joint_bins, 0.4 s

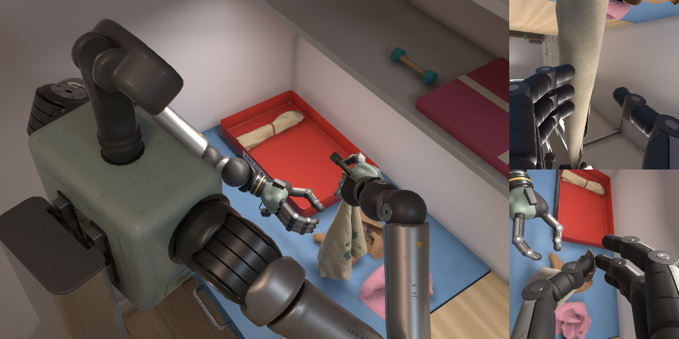R joints 22 55 -9 134 -68 -14 129, 507 -153 393, 53 62 -59, 81 -15 57, 0, tips 0 -9 144, 23 18 147, 0 8 148, -23 18 147. L joints 60 35 -114 93 20 9 -31, 510 -72 180, 30 -92 -25, 95 31 0, 41, tips 0 30 145, 23 -29 147, 0 -29 146, -23 -29 147. Torso joints 891. Base. Camera -284 -606 1349, 50 47 -73, 69 -73 1

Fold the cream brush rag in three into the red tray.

128 128 128 128 128 128 128 0 128 128 128 128 128 128 128 128 128 128 128 128 128 128 128 128 128 128 128 84 128 128 128 128 128 128 128 128 128 128 128 128 128 128 128 128
